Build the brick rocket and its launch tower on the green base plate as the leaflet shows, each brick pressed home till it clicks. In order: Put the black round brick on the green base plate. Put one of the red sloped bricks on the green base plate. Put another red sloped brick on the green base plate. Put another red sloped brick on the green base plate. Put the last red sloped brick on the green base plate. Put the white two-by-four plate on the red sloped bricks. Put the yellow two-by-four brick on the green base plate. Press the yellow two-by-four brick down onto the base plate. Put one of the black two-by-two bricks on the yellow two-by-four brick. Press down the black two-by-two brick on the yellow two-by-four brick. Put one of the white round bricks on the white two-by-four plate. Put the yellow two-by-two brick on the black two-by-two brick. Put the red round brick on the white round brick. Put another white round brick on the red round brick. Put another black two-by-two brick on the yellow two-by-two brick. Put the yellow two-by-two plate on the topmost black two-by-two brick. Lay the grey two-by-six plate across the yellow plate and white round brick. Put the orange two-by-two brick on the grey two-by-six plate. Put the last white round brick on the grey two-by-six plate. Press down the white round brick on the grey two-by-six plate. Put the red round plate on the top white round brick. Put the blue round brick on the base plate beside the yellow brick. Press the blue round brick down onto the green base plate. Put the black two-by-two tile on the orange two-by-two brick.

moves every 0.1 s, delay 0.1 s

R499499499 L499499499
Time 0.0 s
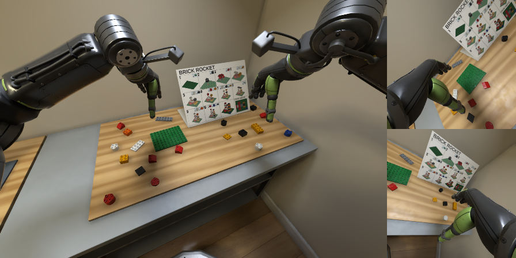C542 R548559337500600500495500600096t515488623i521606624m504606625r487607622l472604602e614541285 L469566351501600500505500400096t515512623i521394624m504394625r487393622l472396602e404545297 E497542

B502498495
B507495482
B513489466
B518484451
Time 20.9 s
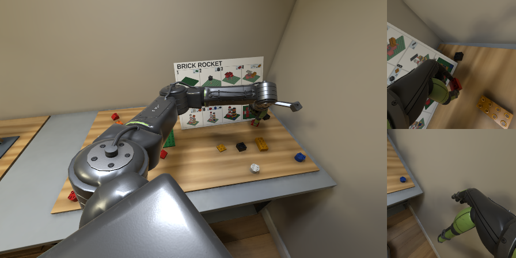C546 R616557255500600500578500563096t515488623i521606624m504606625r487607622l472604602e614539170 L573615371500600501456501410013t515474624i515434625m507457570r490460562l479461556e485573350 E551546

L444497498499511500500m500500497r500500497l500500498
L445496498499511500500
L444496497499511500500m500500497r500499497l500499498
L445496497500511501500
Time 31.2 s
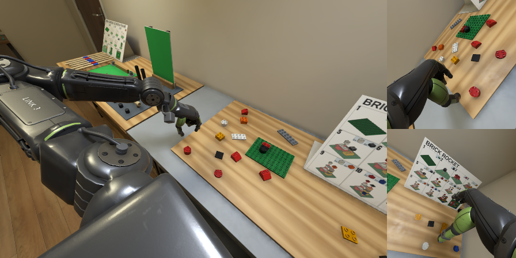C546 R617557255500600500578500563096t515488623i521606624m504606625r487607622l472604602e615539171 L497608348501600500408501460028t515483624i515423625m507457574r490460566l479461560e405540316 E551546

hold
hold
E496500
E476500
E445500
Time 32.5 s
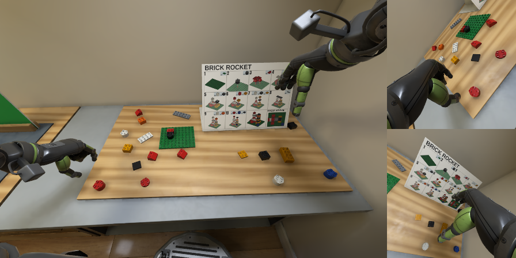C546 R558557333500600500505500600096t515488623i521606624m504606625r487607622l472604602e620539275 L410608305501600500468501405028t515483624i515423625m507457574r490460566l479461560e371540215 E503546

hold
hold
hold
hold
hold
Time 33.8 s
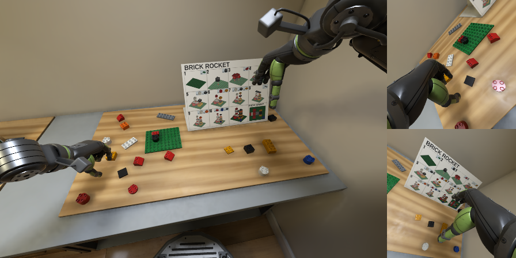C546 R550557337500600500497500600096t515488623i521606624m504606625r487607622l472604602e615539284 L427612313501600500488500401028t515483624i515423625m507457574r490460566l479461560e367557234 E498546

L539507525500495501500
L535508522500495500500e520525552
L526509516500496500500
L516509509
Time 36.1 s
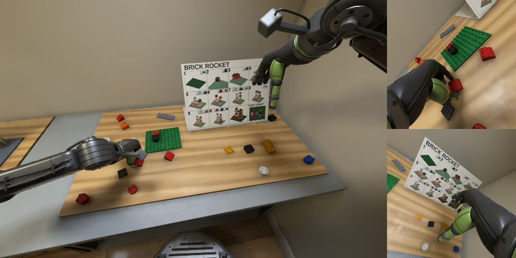C546 R550557337500600500497500600096t515488623i521606624m504606625r487607622l472604602e615539284 L445626325500600500497500400018t515477624i515431625m507457574r490460566l479461560e376578264 E498546

L502487502500509501500t500500501i500499500
L504487504500514500500t501488498i502512497m499500499r500500499l500500499
L506489506501517500500t502475493i504525491m500500497r500500497l500500497
L507490508501518500500t503465486i506534484
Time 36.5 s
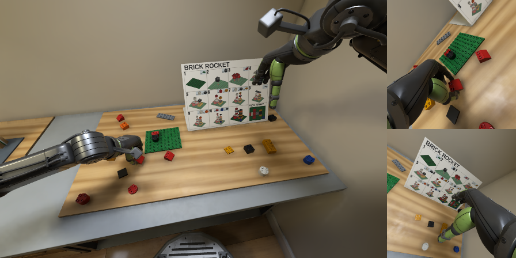C546 R550557337500600500497500600096t515488623i521606624m504606625r487607622l472604602e615539284 L447622327500600500481500402015t516476624i515434625m506457573r490460565l479461559e376575264 E498546

L507491509500518500500i506533485m500500497r500500497l501500497
L508493509500518500500t503465486i506534484m500500497r500500497l501499498
L508493509500519499500m500500497l501499498
L508493508500519499500m500500497r500500497l500500498
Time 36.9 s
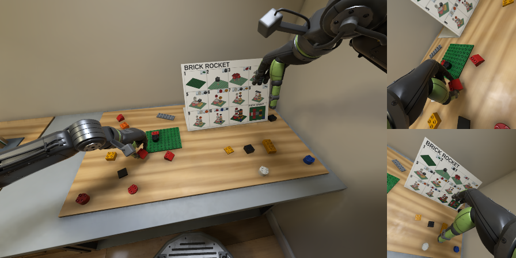C546 R550557337500600500497500600096t515488623i521606624m504606625r487607622l472604602e615539284 L450619331499600501458500409014t515474624i515434625m507457570r490460562l479460556e376573265 E498546

L508493508501518500500
L508494509501518500500m500500497r500499497l500500498
L508494509500518500500
L508495509500519500500e507496514
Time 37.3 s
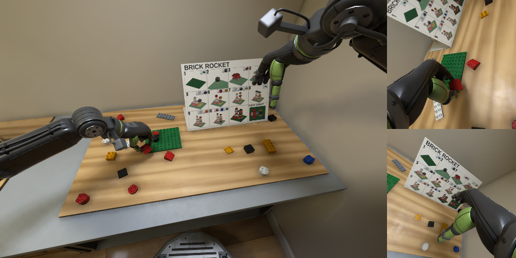C546 R550557337500600500497500600096t515488623i521606624m504606625r487607622l472604602e615539284 L454616336500600501432501427014t515474624i516434625m507457566r490460558l479460553e378573269 E498546

L508496509500519500500t505465486m500499498r499499498l500499498e509498515
L508497510501518500500
L509499509501518500500
L508503508500519500500m500499499r500498499l500499499
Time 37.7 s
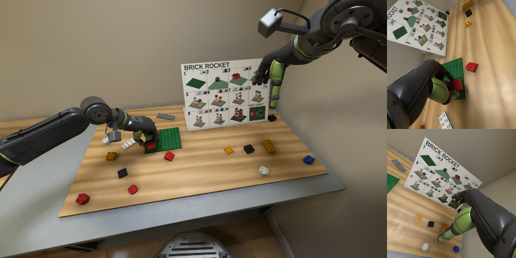C546 R550557337500600500497500600096t515488623i521606624m504606625r487607622l472604602e615539284 L457615340500600501414501449014t515474624i516434625m507456564r490459556l478459551e382573276 E498546

L507506507500519500500
L504509505501518500500
L502510502501516500500
L500506500500510500500
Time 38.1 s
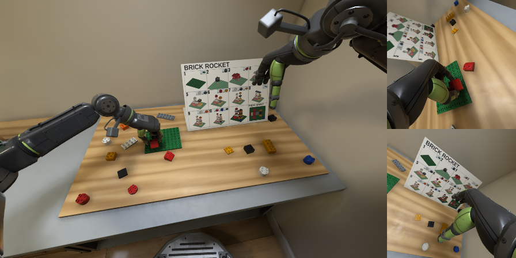C547 R550557337500600500497500600096t515488623i521606624m504606625r487607622l472604602e615539284 L460618343501600501403501475015t515474624i516434625m507455563r490457556l478458551e387575282 E498546

hold
hold
hold
L499503503500499501500
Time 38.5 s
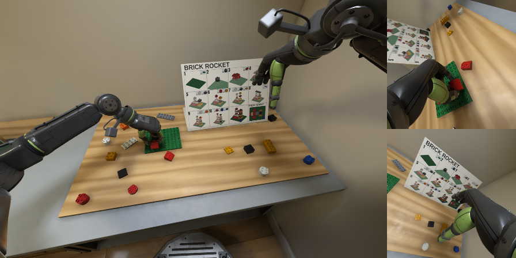C546 R550557337500600500497500600096t515488623i521606624m504606625r487607622l472604602e615539284 L460619343501600500402501481015t515474624i516434625m507455563r490457556l478458551e389577283 E498546

L499506506
L499507507501498501500
L499506507501498502500
L500504504
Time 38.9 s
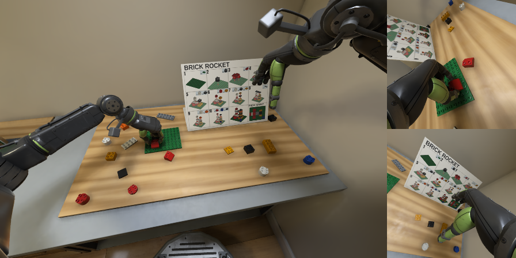C547 R550557337500600500497500600096t515488623i521606624m504606625r487607622l472604602e615539284 L459622346499600501402499478015t515474624i516434625m507455563r490457556l478458551e390577284 E498546

L500501501
L500501499
Lt506465486i505534485
L500501499
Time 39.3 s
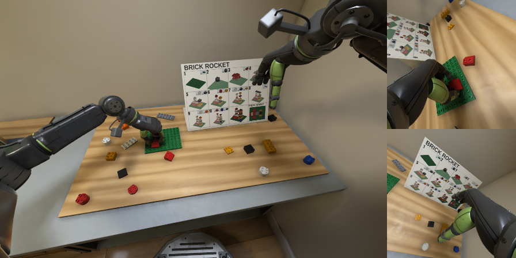C546 R550557337500600500497500600096t515488623i521606624m504606625r487607622l472604602e615539284 L459623347498600501402499478015t515474624i516435625m507455563r490457556l478458551e391578285 E498546

L499502500
hold
L499502500500499500500
hold
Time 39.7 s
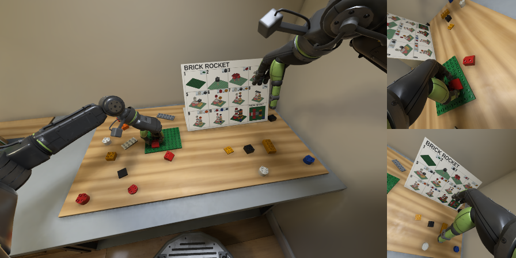C546 R550557337500600500497500600096t515488623i521606624m504606625r487607622l472604602e615539284 L459624347498600501402499478015t516474624i516435625m507455563r490457556l478458551e391578285 E498546

hold
L499505499
L498508498
L497511497
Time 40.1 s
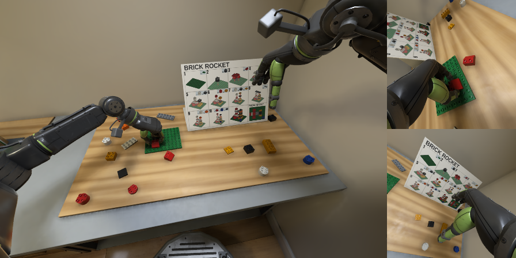C546 R550557337500600500497500600096t515488623i521606624m504606625r487607622l472604602e615539284 L459624347499600501403499478015t516474624i516435625m507455563r490457556l478458551e391578285 E498546

L497511497
L496514496
L496516496t503466486i506534484
L496517496
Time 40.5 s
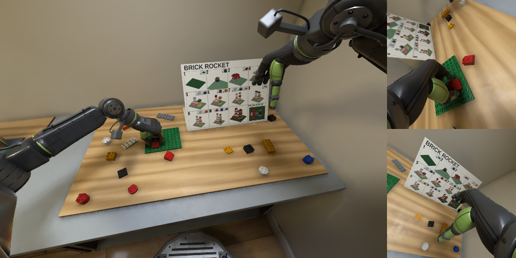C546 R549557337500600500497500600096t515488623i521606624m504606625r487607622l472604602e615539285 L459625347499600502403500477014t515474624i515434625m507455563r490457556l478458551e390579284 E498546

hold
hold
L498509499t503474492i505527490
L500502501t501491498i502510498
